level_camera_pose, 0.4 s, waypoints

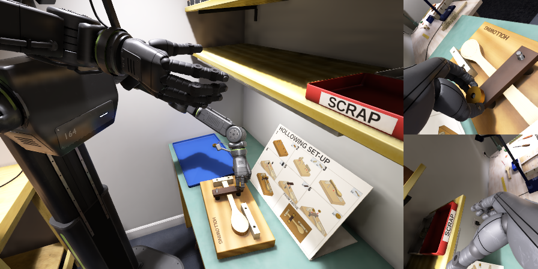R 3 58 307, 92 16 35, 29 30 -91, 81, tips 13 -10 103, 18 89 104, 3 90 105, -11 90 102, -24 88 86. L 100 602 630, 0 100 3, -7 -3 100, 22, tips 13 -23 104, 20 -58 105, 5 -57 105, -8 -33 51, -18 -33 45. Base. Camera 703, -4 49 87, 100 8 0
R501515327592516535529530409081t500500500i500500500m500500500r500500500l500500500 L525651407500600503493497600022t500500500i500500500m500500500r500500500l500500500 B500500500

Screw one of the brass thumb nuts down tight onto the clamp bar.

R501514327592516535529530409081 L525650407500600499527501596007t501490498i499508498m500507498r500499497l500499498
